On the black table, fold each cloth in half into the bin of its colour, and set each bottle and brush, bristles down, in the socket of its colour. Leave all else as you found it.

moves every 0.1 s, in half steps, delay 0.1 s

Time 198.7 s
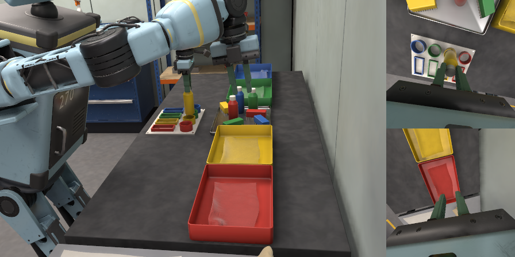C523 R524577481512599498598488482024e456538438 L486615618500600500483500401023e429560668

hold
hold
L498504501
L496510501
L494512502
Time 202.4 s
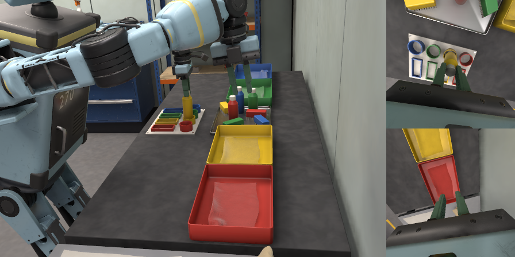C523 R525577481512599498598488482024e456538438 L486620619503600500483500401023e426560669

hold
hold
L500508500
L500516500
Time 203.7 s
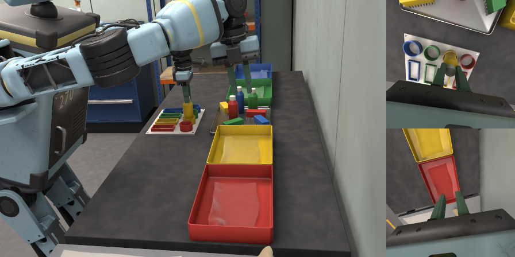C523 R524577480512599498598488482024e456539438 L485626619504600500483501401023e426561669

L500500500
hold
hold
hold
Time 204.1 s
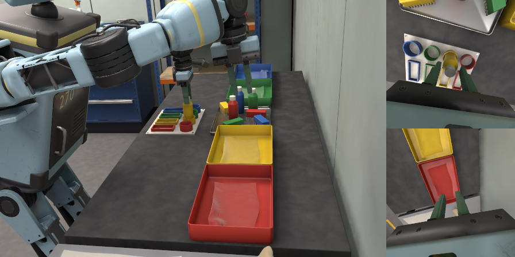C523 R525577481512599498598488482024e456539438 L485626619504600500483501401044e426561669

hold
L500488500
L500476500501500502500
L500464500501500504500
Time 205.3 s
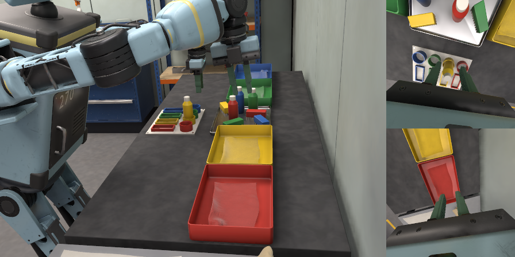C523 R525577481512599498598488482024e456538438 L500615617500600501483500401044e438563664

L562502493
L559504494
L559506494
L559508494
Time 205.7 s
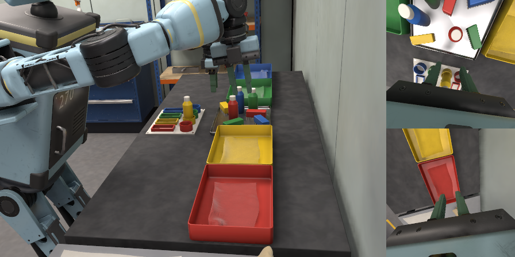C523 R524577481512599498598488482024e456538438 L514615615499600501483500401044e448565656

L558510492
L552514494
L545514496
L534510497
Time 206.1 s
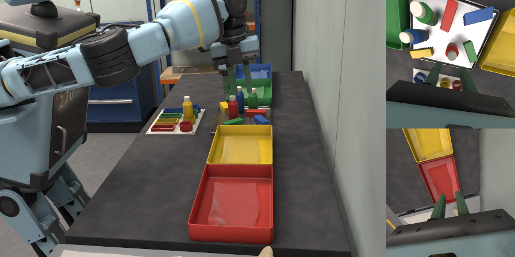C523 R524577481512599498598488482024e456538438 L527618614500600501483500401044e458567646

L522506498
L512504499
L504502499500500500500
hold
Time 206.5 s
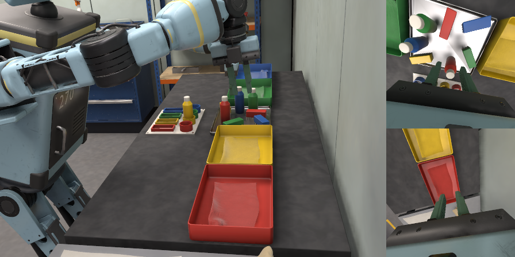C523 R524577481512599498598488482024e456538438 L531619613500600501483501401044e460568644

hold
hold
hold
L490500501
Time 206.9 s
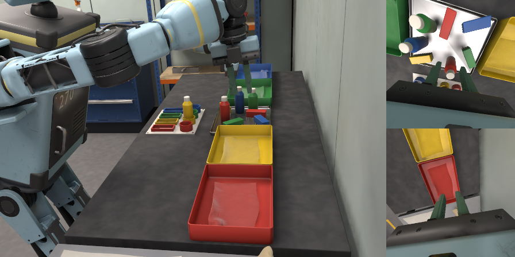C523 R524577481512599498598488482024e456538438 L531619614500600501483501401044e460568644

L477502500
L468504499
L465508500
L473512499
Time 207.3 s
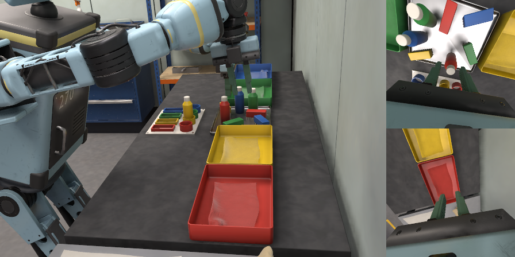C523 R524577481512599498598488482024e456538438 L525620613500600501483501401044e458568647

L483516499
L493522498
L498528501e498502501
L500528500
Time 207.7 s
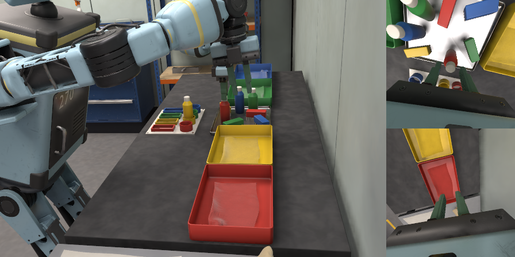C523 R524577481512599498598488482024e456538438 L522624613500600501483501401044e455570649

L500520500
L500512500
L501504502
hold
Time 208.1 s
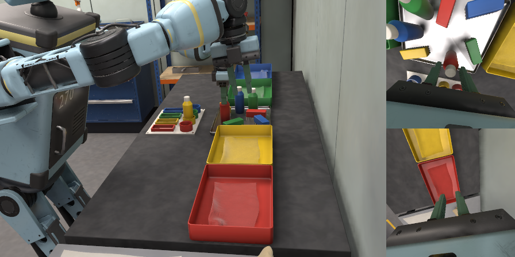C523 R524577481512599498598488482024e456538438 L522628613500600501483501401044e455570649

hold
L500500500500500500495
hold
L500500500500500500495
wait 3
L500500500500500500495
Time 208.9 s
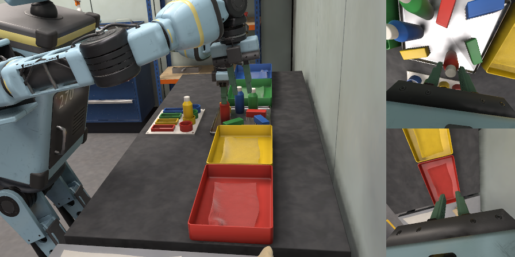C523 R524577481512599498598488482024e456538438 L522628613500600501483501401039e455570649

hold
L500500500500500500495
hold
L500500500500500500495
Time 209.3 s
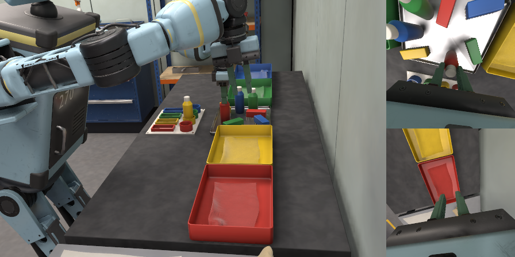C523 R524577481512599498598488482024e456538438 L522628613500600501483501401029e455570649

hold
L500500500500500500495
hold
L500500500500500500495
L500500500500500500504
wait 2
L500492500
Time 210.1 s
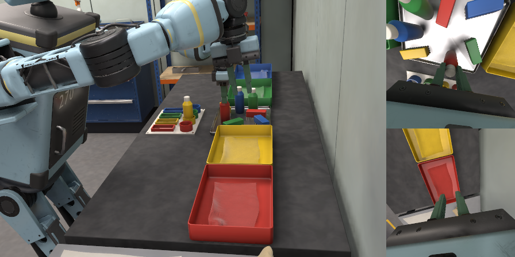C523 R524577481512599498598488482024e456538438 L522627613500600500483500401025e455570649

L500482500
L498470501500500500504
L496464499
L491466498
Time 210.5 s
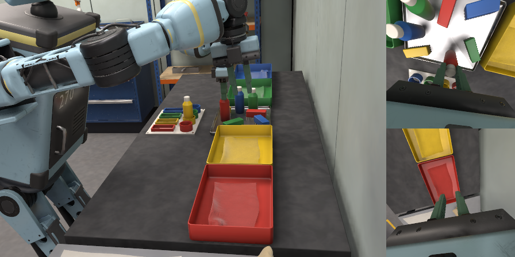C523 R524577481512599498598488482024e456538438 L522623613500600501483501401023e455569650

L484472494
L473476487
L465480479
L455484473
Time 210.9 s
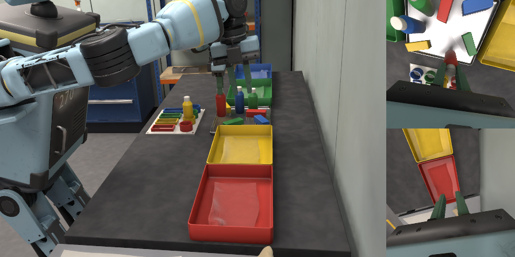C523 R524577481512599498598488482024e456538438 L516616611500600501483501401023e452567652

L448488471500500500500
L450492477
L451496481
L453498486
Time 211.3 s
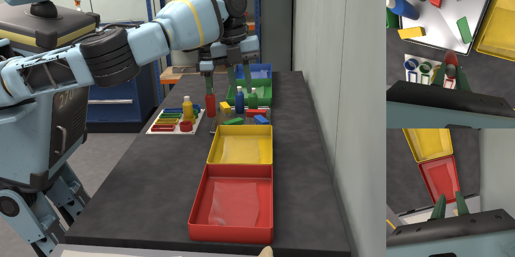C523 R524577481512599498598488482024e456538438 L505615605500600501483501401023e448566656

L454498490
L454500492
L452502493
L451502495e474488520
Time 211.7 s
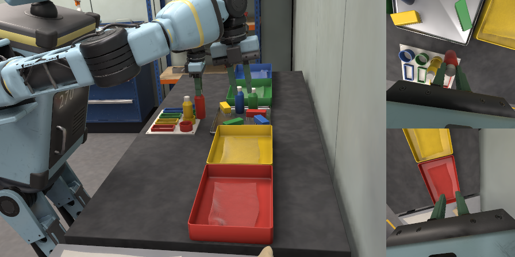C523 R524577481512599498598488482024e456538438 L496615604500600501483501401023e445566659

L451502497
L454502499
L461506501
L471504502
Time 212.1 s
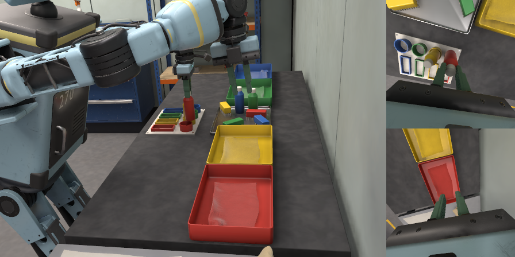C523 R524577481512599498598488482024e456538438 L485616603500600501483501401023e438564663

L480504502
L488502501
hold
hold
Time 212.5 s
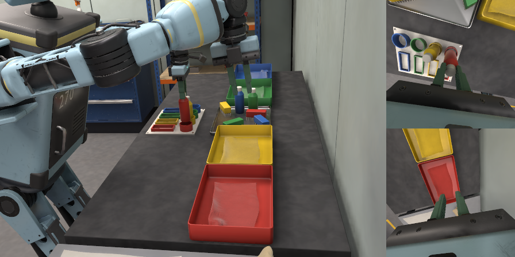C523 R524577481512599498598488482024e456538438 L482617603499600501483501401023e436563664

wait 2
L499500498
L499502498
L499504498
L499504498
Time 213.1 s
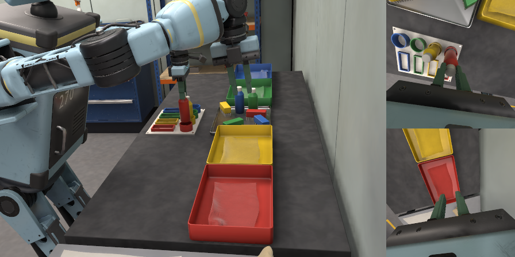C523 R524577481512599498598488482024e456538438 L482617603499600501483501401023e436564664

L499506498
L499508498
L500510500
L500510500
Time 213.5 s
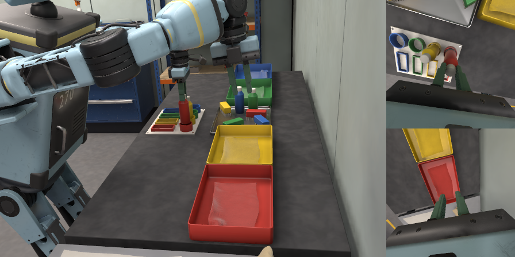C523 R524577481512599498598488482024e456538438 L482619603499600501483501401023e436564664

L500506500
hold
hold
L500508500
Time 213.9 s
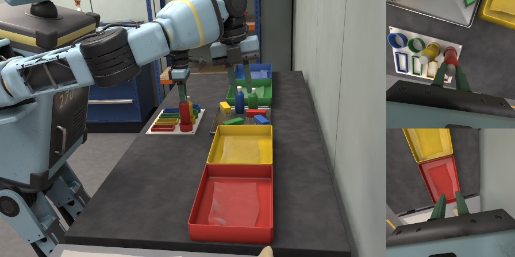C523 R524577481512599498598488482024e456538438 L482620603500600501483501401023e436564664

L500516500
L500520500
L500520500
L498520501
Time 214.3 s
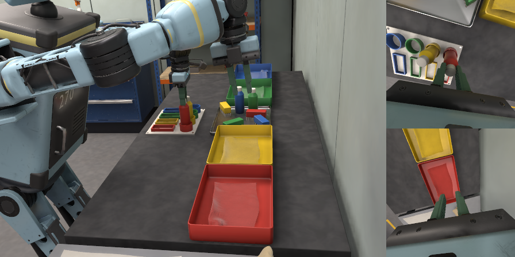C523 R524577481512599498598488482024e456538438 L482624603500600501483501401023e436566664

L498518501
L500510500
hold
hold
L500500500499500498519
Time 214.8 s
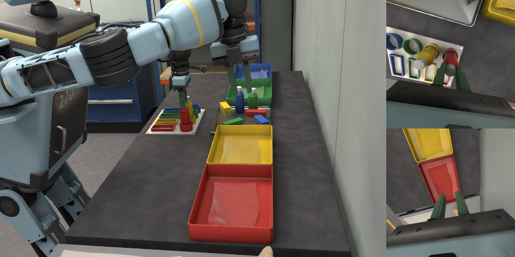C523 R524577481512599498598488482024e456538438 L482626603499600501483501401023e436566664

hold
hold
hold
hold
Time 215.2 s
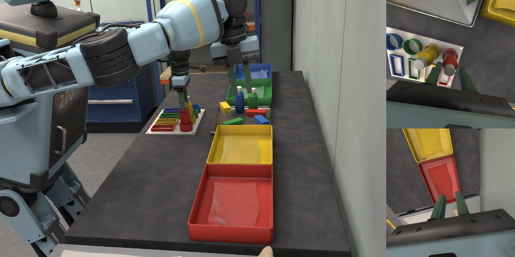C523 R524577481512599498598488482024e456538438 L482626603500600501483501401042e436566664

L500488500
L500474500
L502462499
L502458499
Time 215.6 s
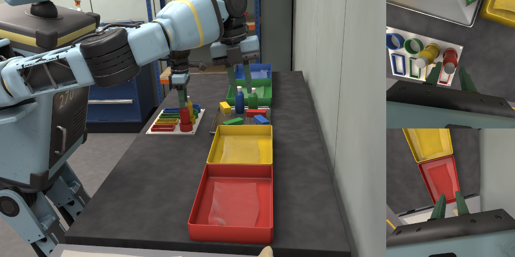C523 R524577481512599498598488482024e456538438 L482622603500600501483501401042e436565664

L505466505501498502500
L513478511
L528488519500496500500
L542492530500496500500
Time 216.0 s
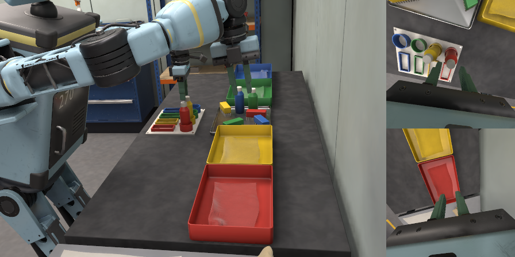C523 R524577481512599498598488482024e456538438 L483616604500600501484501401042e436564664

L553494539500496500500
L561494545500494500500
L565496546
L565498546500496500500e518496491
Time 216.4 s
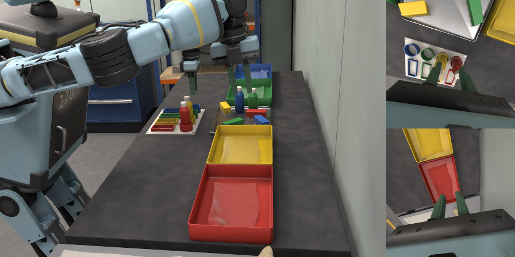C523 R524577481512599498598488482024e456538438 L494615612499600500488500401042e438564663

L560498543500496500500
L557498540502496499500
L554502537501494498500
L552504535
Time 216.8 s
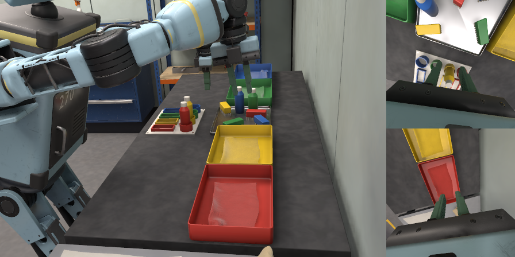C523 R524577481512599498598488482024e456538438 L508614621499600500491500400042e443564661

L551504533500496500500
L552504535500494500500
L553506535502494499500
L553508533502496499500
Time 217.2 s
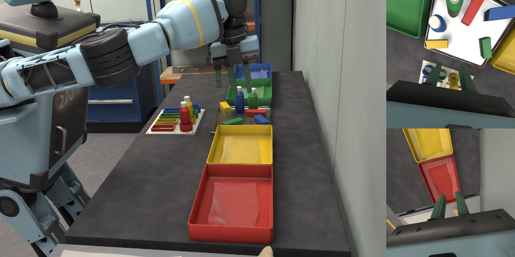C523 R524577481512599498598488482024e456538438 L519615629499600500495500400042e448565657

L552510531500496500500
L551510533500496500500
L546510529501496498500
L540508524501496498500
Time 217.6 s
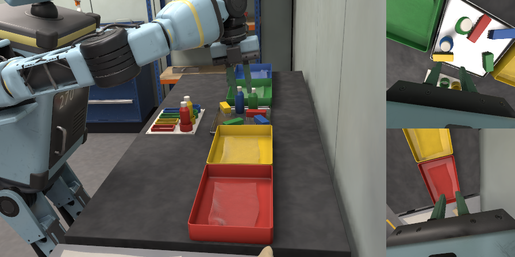C523 R524577481512599498598488482024e456538438 L532617637499600500499500400042e457566648

L532508518
L522506512500498500500
L512502507
hold
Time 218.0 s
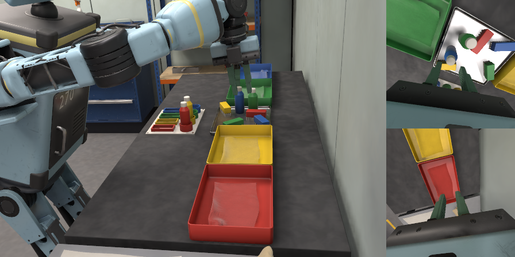C523 R524577481512599498598488482024e456538438 L538619641499600500501500400042e462566643

hold
hold
hold
L502514499
L502524501
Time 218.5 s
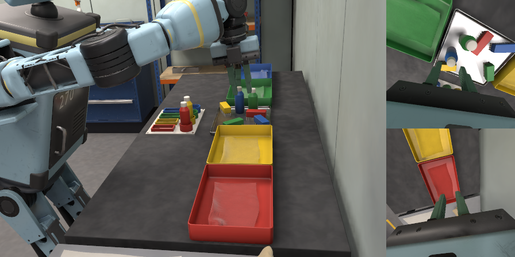C523 R524577481512599498598488482024e456538438 L539618641500600500501500400042e462566643

L504528501
L506528498
L504530499
L504526501
